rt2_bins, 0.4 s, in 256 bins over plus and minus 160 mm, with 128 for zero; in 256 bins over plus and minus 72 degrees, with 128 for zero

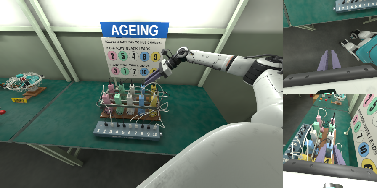R 567 -345 206, 41 59 -70, 82 -57 0, 28. L 330 292 341, 0 0 -100, -56 -83 0, 14. Base. Head -31 42. Camera 142 -43 564, 63 -39 -67, -52 -85 0

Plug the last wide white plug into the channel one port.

0 106 92 170 122 130 138 200 128 128 128 128 128 128 226 128 128 128 128 128
